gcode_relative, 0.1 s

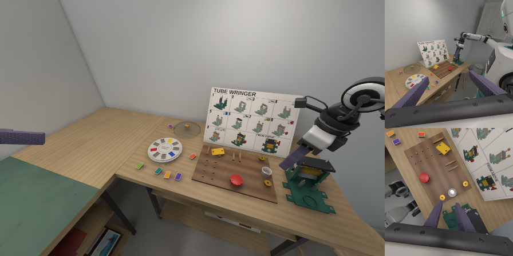R 478 -284 137, 13 12 -98, 68 -74 0, 40. L 261 299 341, 44 -82 -38, -80 -54 25, 128. Base. Camera 157 9 488, 81 9 -58, 11 -99 0

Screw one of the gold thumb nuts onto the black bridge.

T1 G91 G1 X-1.6 Y5.5 Z-6.7 A-0.7 B0.9 C4.0 S39.7
